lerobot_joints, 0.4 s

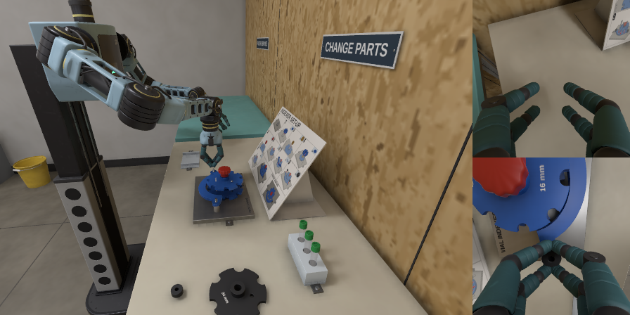R joints 58 35 -84 95 63 -81 -118, 446 -126 948, -1 -2 -100, -100 3 1, 0, tips 19 -5 130, 19 6 130, -19 6 130, -19 -6 130. L joints 4 46 -23 105 -140 48 -85, 523 250 960, 59 -26 -76, -39 -92 0, 31, tips 19 24 131, 19 -23 131, -19 -24 131, -19 23 131. Torso joints 870. Base. Camera 436 -978 1378, 11 89 -44, 99 -13 -1
{"right_j1.pos": 58.5, "right_j2.pos": 35.0, "right_j3.pos": -84.0, "right_j4.pos": 94.7, "right_j5.pos": 62.9, "right_j6.pos": -81.0, "right_j7.pos": -117.7, "right_grip.pos": 0, "right_thumb_x.pos": 19.0, "right_thumb_y.pos": -4.8, "right_thumb_z.pos": 130.3, "right_index_x.pos": 18.6, "right_index_y.pos": 6.4, "right_index_z.pos": 130.1, "right_middle_x.pos": -18.6, "right_middle_y.pos": 5.7, "right_middle_z.pos": 130.4, "right_ring_x.pos": -18.6, "right_ring_y.pos": -5.6, "right_ring_z.pos": 130.3, "left_j1.pos": 3.7, "left_j2.pos": 45.7, "left_j3.pos": -23.3, "left_j4.pos": 104.8, "left_j5.pos": -140.3, "left_j6.pos": 47.6, "left_j7.pos": -84.9, "left_grip.pos": 28, "left_thumb_x.pos": 18.6, "left_thumb_y.pos": 23.7, "left_thumb_z.pos": 131.1, "left_index_x.pos": 18.6, "left_index_y.pos": -23.2, "left_index_z.pos": 131.0, "left_middle_x.pos": -18.6, "left_middle_y.pos": -23.8, "left_middle_z.pos": 131.1, "left_ring_x.pos": -18.6, "left_ring_y.pos": 23.4, "left_ring_z.pos": 131.2, "t1.pos": 869.8, "forward.pos": 0.0, "left.pos": 0.0, "turn_left.pos": 0.0}

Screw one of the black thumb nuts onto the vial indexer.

{"right_j1.pos": 58.4, "right_j2.pos": 34.3, "right_j3.pos": -84.2, "right_j4.pos": 93.8, "right_j5.pos": 62.4, "right_j6.pos": -80.2, "right_j7.pos": -118.7, "right_grip.pos": 0, "right_thumb_x.pos": 18.8, "right_thumb_y.pos": 2.7, "right_thumb_z.pos": 126.6, "right_index_x.pos": 18.6, "right_index_y.pos": -5.2, "right_index_z.pos": 124.2, "right_middle_x.pos": -18.6, "right_middle_y.pos": -7.3, "right_middle_z.pos": 124.0, "right_ring_x.pos": -18.6, "right_ring_y.pos": 7.5, "right_ring_z.pos": 124.0, "left_j1.pos": 3.8, "left_j2.pos": 45.7, "left_j3.pos": -23.3, "left_j4.pos": 104.8, "left_j5.pos": -140.1, "left_j6.pos": 47.5, "left_j7.pos": -85.0, "left_grip.pos": 28, "left_thumb_x.pos": 18.7, "left_thumb_y.pos": 23.2, "left_thumb_z.pos": 130.6, "left_index_x.pos": 18.6, "left_index_y.pos": -23.2, "left_index_z.pos": 131.5, "left_middle_x.pos": -18.6, "left_middle_y.pos": -23.4, "left_middle_z.pos": 130.9, "left_ring_x.pos": -18.6, "left_ring_y.pos": 23.5, "left_ring_z.pos": 131.3, "t1.pos": 869.8, "forward.pos": 0.1, "left.pos": -0.2, "turn_left.pos": 0.0}
